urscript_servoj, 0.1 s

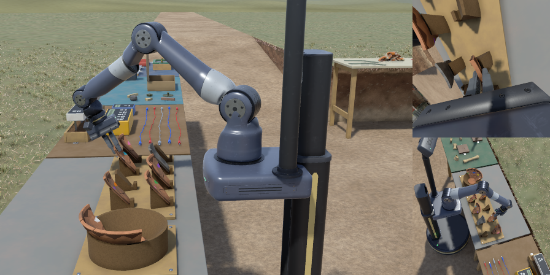R joints 24 62 62 -11 81 -110, 483 -237 102, -44 -1 -90, 90 0 -44, 8. Torso joints 571. Base. Camera 278 1383 623, -8 -96 -29, -100 8 0
servoj([0.4253, 1.0768, 1.0776, -0.1898, 1.4064, -1.9266])
rq_move(235)
set_torso([0.571])
set_base([0.000, 0.000, 0.0000])

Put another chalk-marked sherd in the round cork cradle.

servoj([0.4071, 1.0235, 1.0972, -0.1811, 1.4424, -1.9173])
rq_move(255)
set_base([0.000, 0.000, 0.0001])
